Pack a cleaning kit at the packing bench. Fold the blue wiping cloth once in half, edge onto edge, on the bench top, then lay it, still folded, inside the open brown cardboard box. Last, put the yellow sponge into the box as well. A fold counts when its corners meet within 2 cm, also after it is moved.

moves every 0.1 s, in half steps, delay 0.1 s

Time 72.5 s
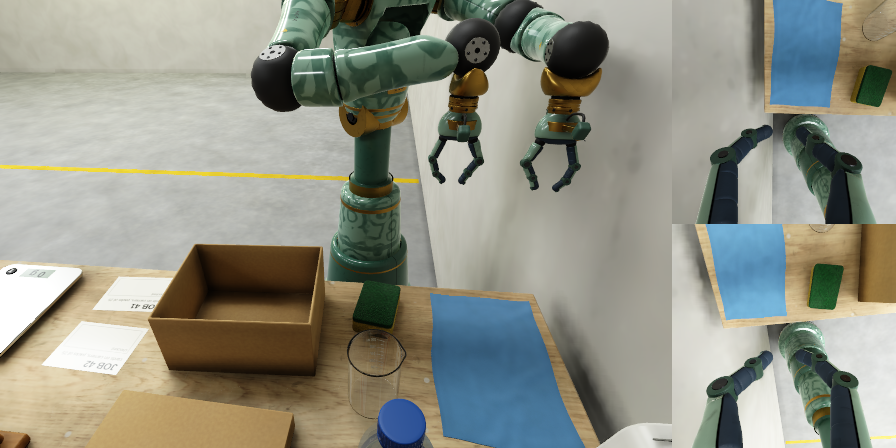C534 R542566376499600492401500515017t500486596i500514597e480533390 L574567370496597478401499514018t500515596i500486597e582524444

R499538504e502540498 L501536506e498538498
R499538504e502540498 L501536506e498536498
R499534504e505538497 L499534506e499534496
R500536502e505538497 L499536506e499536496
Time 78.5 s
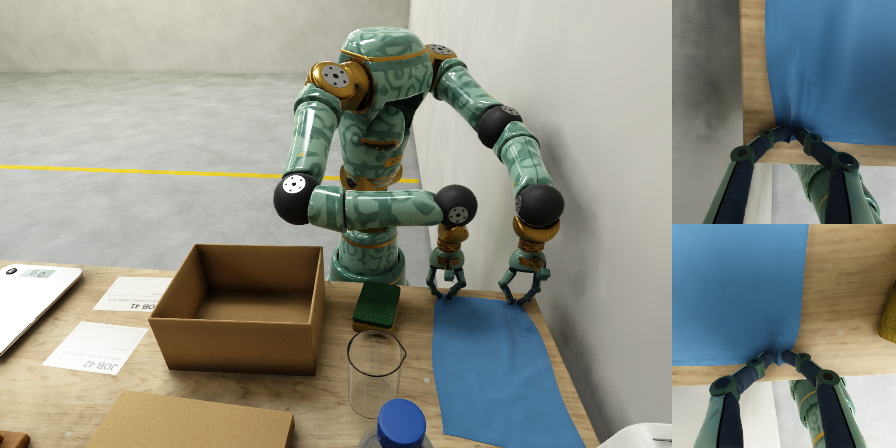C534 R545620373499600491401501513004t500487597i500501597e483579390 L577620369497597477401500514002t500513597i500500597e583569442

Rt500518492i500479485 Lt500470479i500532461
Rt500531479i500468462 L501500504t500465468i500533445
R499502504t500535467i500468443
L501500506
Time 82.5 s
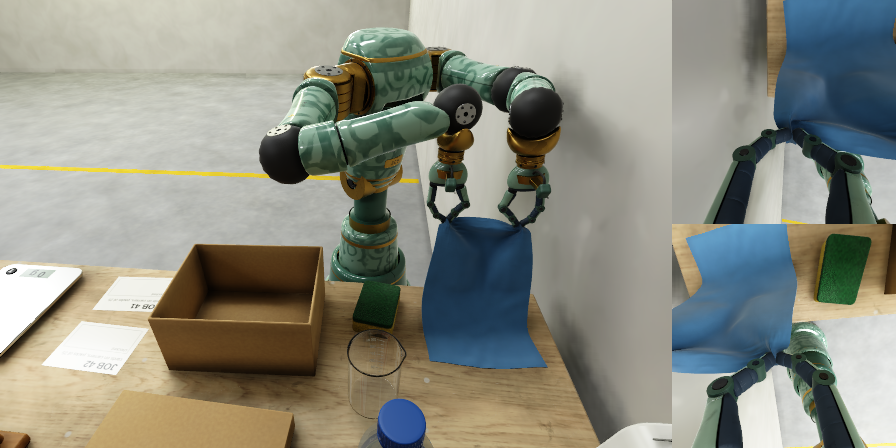C534 R541579381499600491401500514000t500489594i500498594e481553384 L573579377514599492402515513000t500511594i500502595e585547441

R503402525e511422504 L501404525
R503402523e510420508 L501404525e494440511
R502410521e508426512 L501412523e489436514
R500450508e502454511 L502450511e484460507
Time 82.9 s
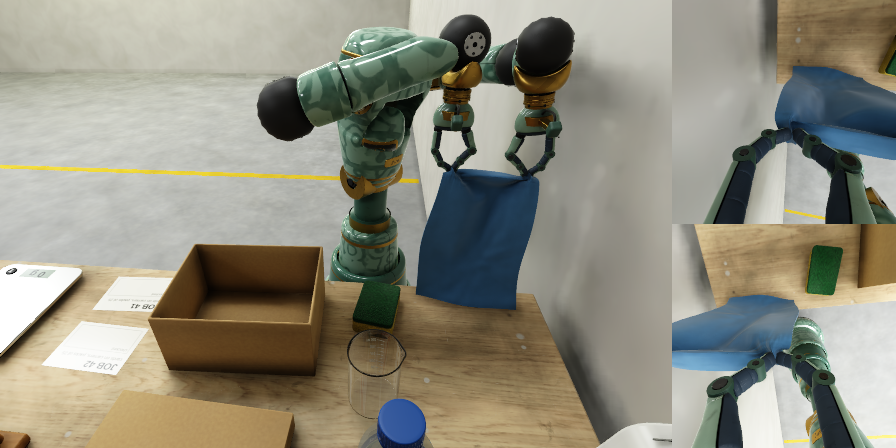C534 R542559385499600491401500514000t500489594i500498594e482536386 L573559381515599493402516513000t500511594i500502595e585534443

R499494494e495484505 L499494494498500500500
R497518475t500532472e492504500 L497520475492500500500
R494524460i500467446e492510498 L495528464483500502500
R493520449500500500500t500531474 L495522456474502505500
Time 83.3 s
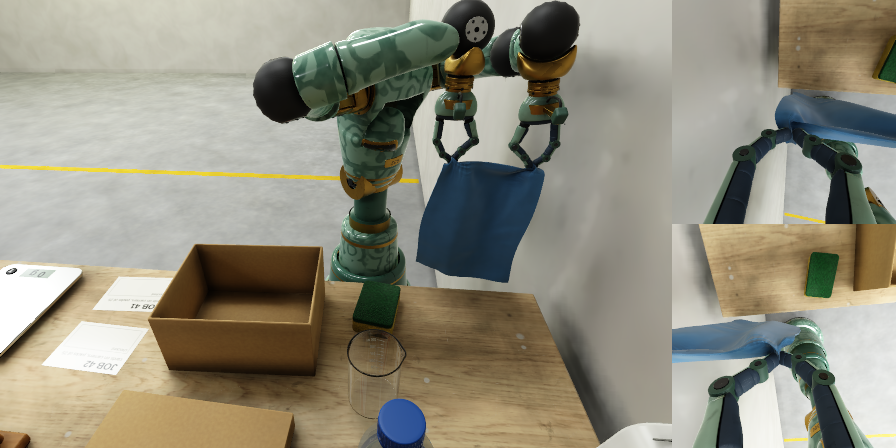C534 R541561380499600492401500514000t500492593i500498595e481535387 L572561376514598488402516512000t500511594i500502595e582534442

R493510445 L493514449471502504500
R492508443 L491512447469502503500
R491512445496500499500 L493516447469502503500
R493522449490500500500 L494526454471502504500
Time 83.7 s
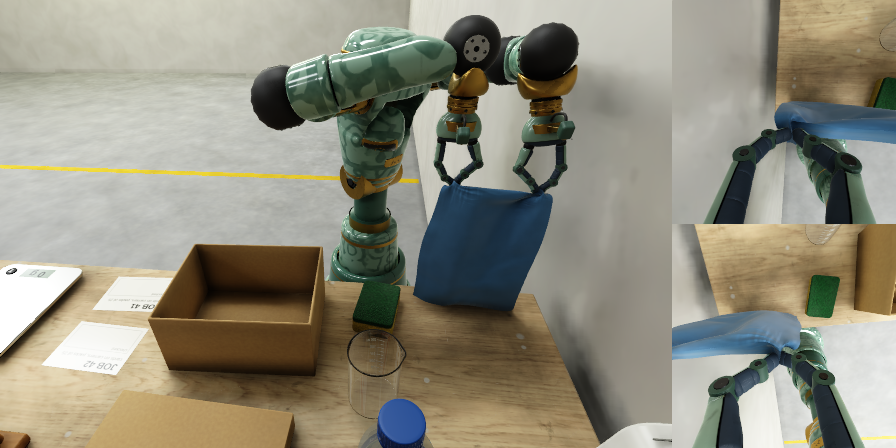C534 R539564368499600491401501514000t500492593i500498595e480537386 L571565364511593466402515511000t500511594i500502595e578537440

R493534456485500503500 L492536459473502502500
R496544462483500502500 L495544464475502501500
R495550466481500502500 L497550469475502501500
R496556471481500502500 L496556472476502499500
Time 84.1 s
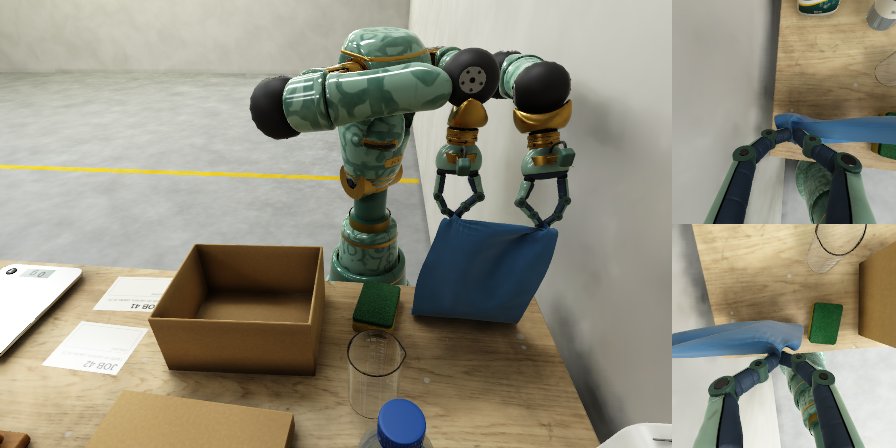C534 R538573358498598479401500514000t500492593i500498595e479541386 L569574354509586449402516509000t500511594i500502595e578544438

R498560473483500502500 L495560476476500497500
R495564474483500502500 L495562476474500496500
R495564474483500502500 L495562476474500496500
R496564479483500502500 L496562481478500495500
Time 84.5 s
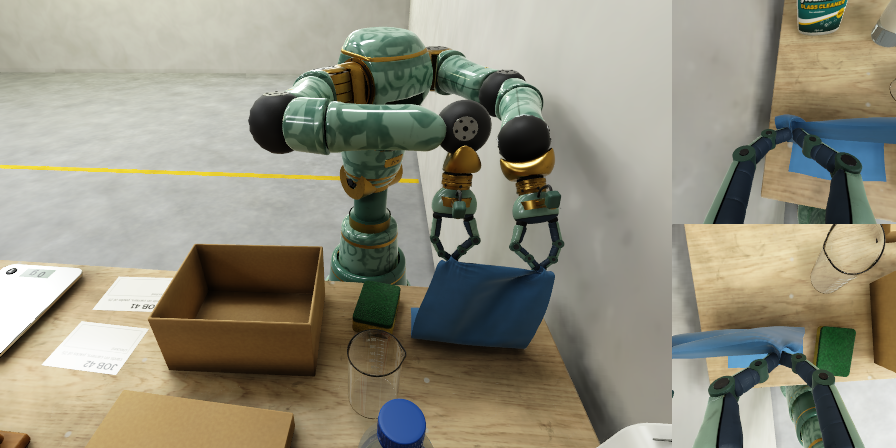C534 R537586352496595468401500514000t500492593i500498595e478546385 L568587348511575434402520506000t500511594i500502595e578553438

R499564487485500501500 L498562489486500497500
R500556508490500500500 L500554508502500500500
R504546528494500501500i500467447 L502544527520500504500
R506536538 L506534540530498504500
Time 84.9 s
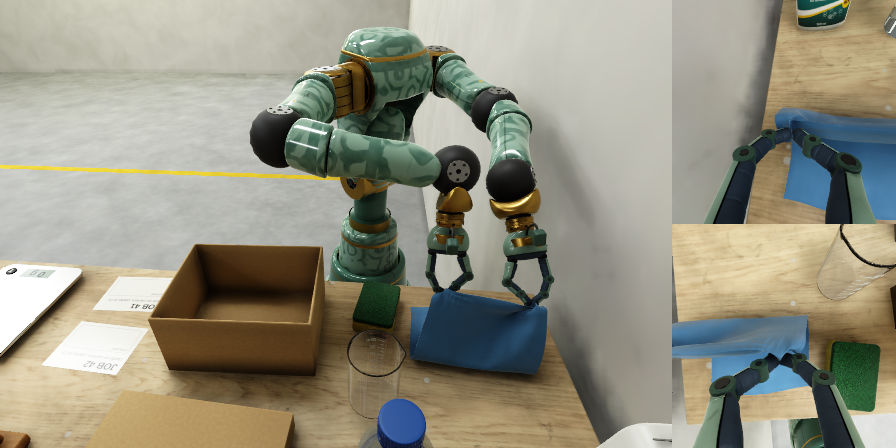C534 R537599352495592460401501514000t500492593i500499595e478551385 L568599347511575435402520506000t500511594i500502595e576559438

R506528540 L507524542532498505500
R503518533 L505516536526500504500
R503510525 L502510527520502504500
R501504515
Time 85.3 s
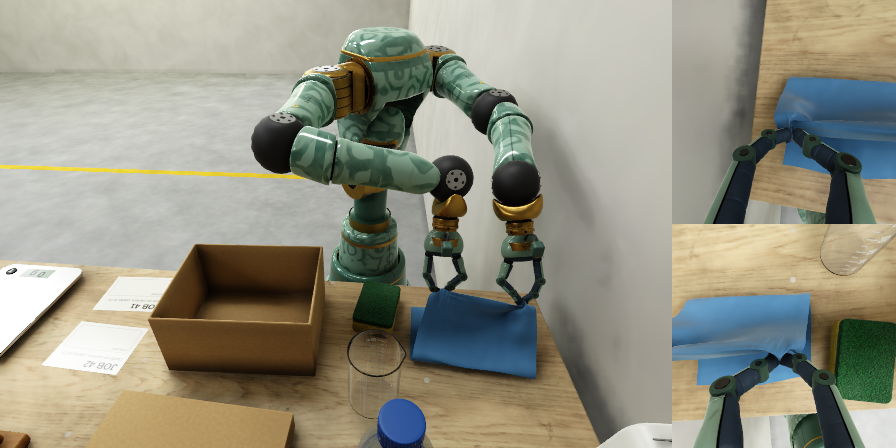C534 R538604358495592460401501514000t500492593i500499595e479553385 L569604354509587451402515510000t500511594i500502595e576560438

hold
L501498506
hold
R500496502 L499496506
R497484495 L496486501497498497500
R492468488 L493474496493498494500
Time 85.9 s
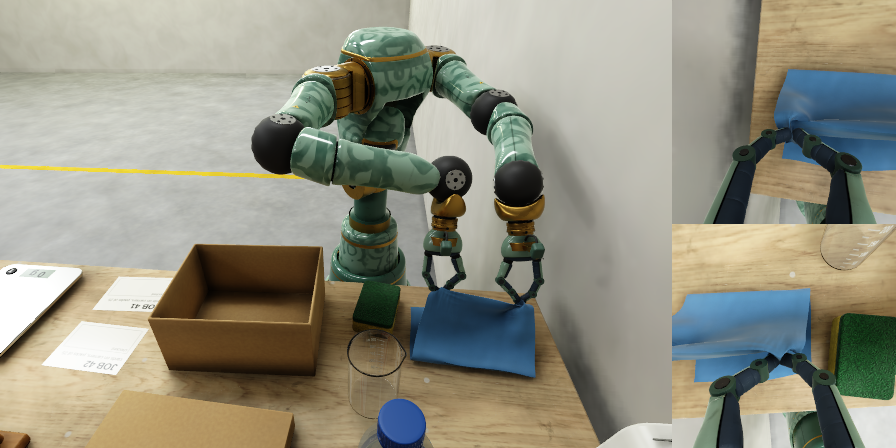C534 R538604358495592460401500514000t500492593i500499595e478553385 L569604354508587452402515510000t500511594i500502595e576559438

R490456481 L490466492489498494500
R487450477 L486460489485498493500
R486452472 L485460486483498492500
R486460470498500502500 L487466483481500494500
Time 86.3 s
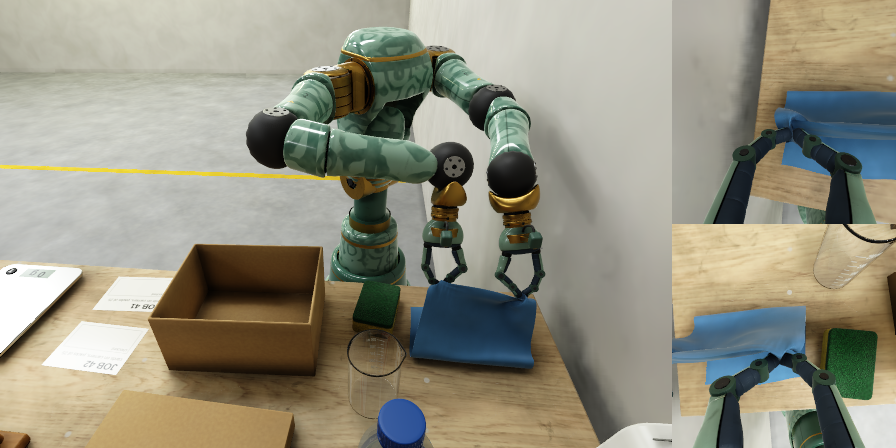C534 R535595353495592460401501514000t500492593i500499595e476549386 L567596351514582444402521507000t500511594i500502595e574556437

R487484465 L490486479474500496500
R490510461 L491506477469502500500
R493530468 L493520484475504503500
R496538483 L497526495485504505500
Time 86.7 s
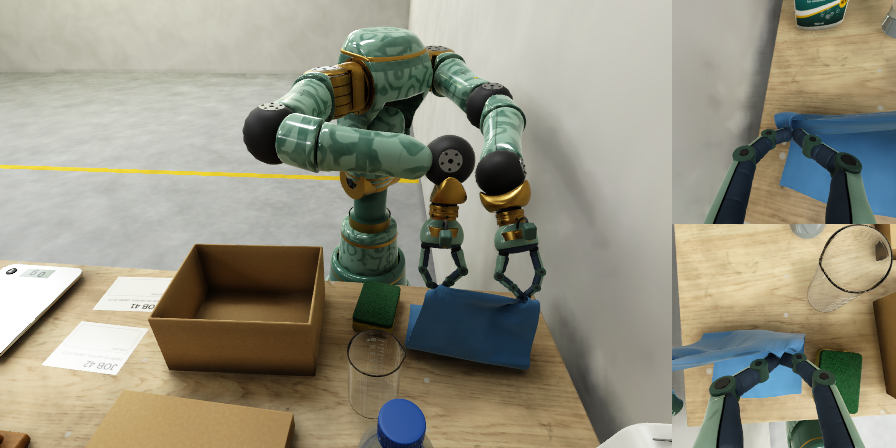C534 R533593345494591459401500514000t500492593i500499595e476550385 L564595345514570430403523504000t500511594i500502595e573558437

R502534511 L501526513503502507500
R505528536 L504522529519500506500
R506522546 L506520538529500506500
R506518546 L506518538530500504500
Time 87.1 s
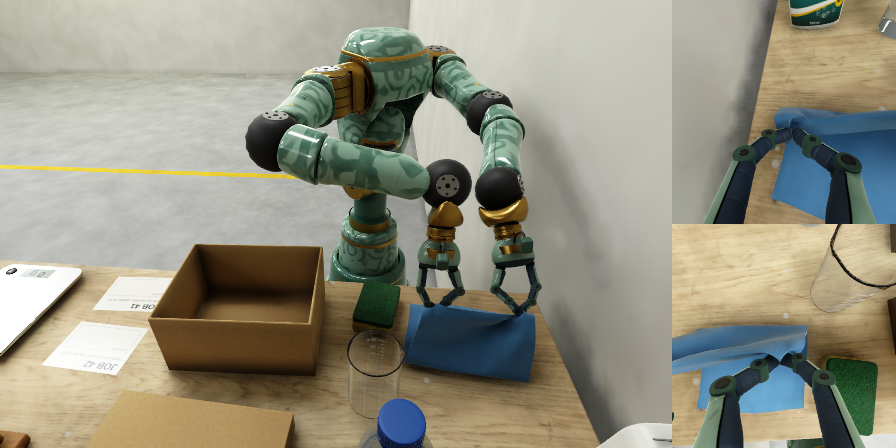C534 R533601348494591459401500514000t500492593i500499595e476553385 L565601347511574434402519506000t500511594i500502595e575560437

R507514536 L503514531524500503500
R503510525e504500499 L503508525518500504500
R501504515e504498499 L501502516
Re504498499
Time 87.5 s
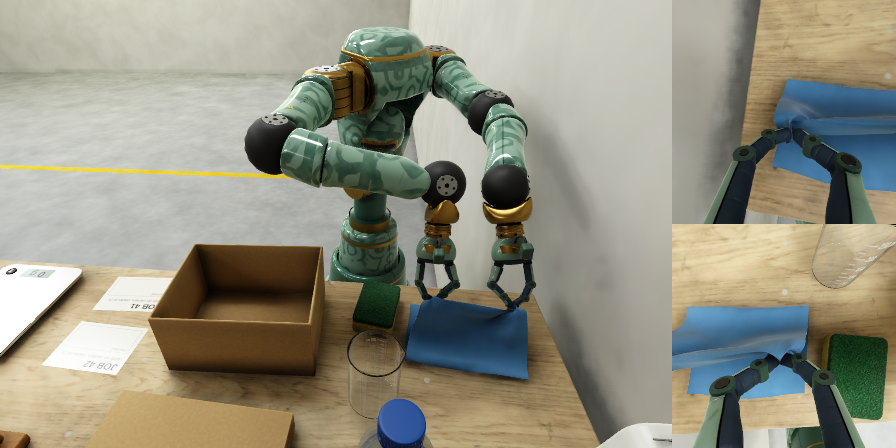C534 R534604354494591459401500514000t500492593i500499595e476553386 L566604352508584447401515509000t500511594i500502595e575560437

R501498504 L501498506
L501498506500500500500
hold
R500500508502500500500 L500500508502502500500
R500508518506502499500 L499508514506502499500
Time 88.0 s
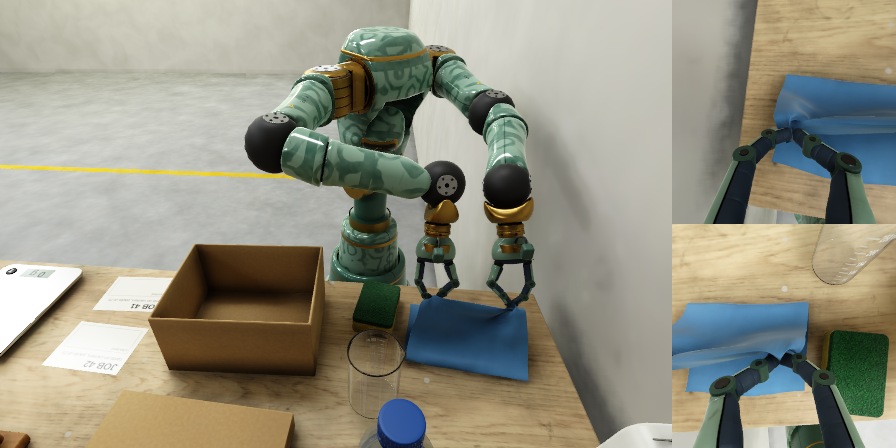C534 R534604354494591459401500514000t500492593i500499595e476553385 L566604353508585447401515509000t500511594i500502595e575560437

R500518531511504498500 L500516520511504498500
R497526540515504497500 L500524527514506501500
R497530542519504498500 L502530529515506505500
R501534535519504496500t500528475i500465443 L504534529514506513500
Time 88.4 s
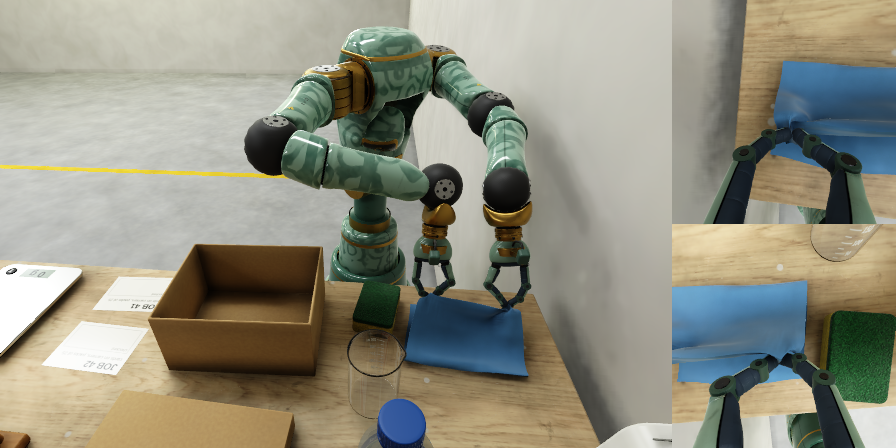C534 R534609361495595468401500516000t500494592i500501596e475555386 L565609356506589455402513513000t500511594i500502594e576562438

R502536527517502498500 L504534528510504519500
R502534519513500499500t500527477 L506532522507504516500
R501530513509500498500 L503530515502502511500
R500526508 L502526511
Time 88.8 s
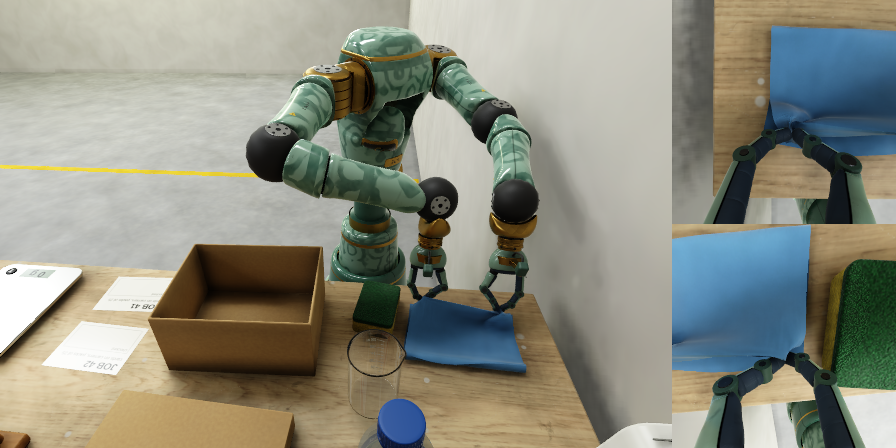C534 R534616366496598479402500517000t500496592i500501596e476558386 L566616360495592461402502517000t500511594i500502594e578566439

R499518506 L500518508
R499508504
L499500506
hold
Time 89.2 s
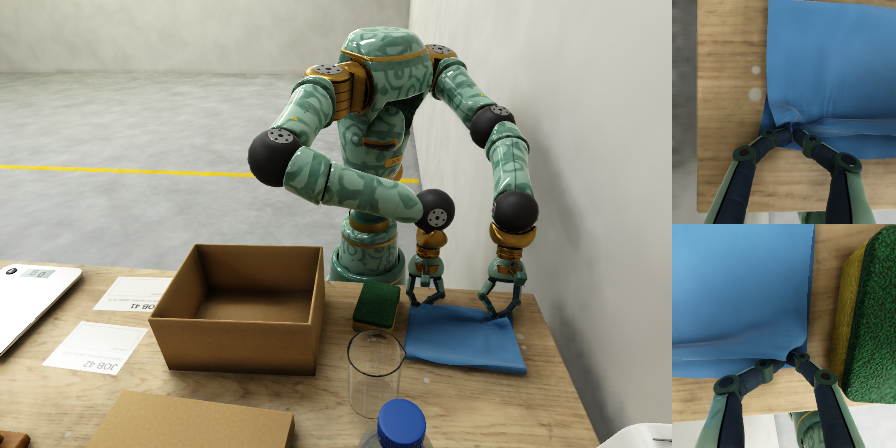C534 R534620366497598480402500517000t500496592i500502596e476559386 L566620361494592461401500517000t500511594i500502594e578568440

hold
Rt500525478i500464445 Lt500467473i500533451
Rt500517489i500469467 Lt500475485i500527472
Rt500500501i500487489 Lt500493498i500508493
Rt500488504i500513500 Lt500505502i500483502
Rt500486505i500516500 L501498506t500506502i500480502
Rt500486504i500517500 Lt500507502i500479502
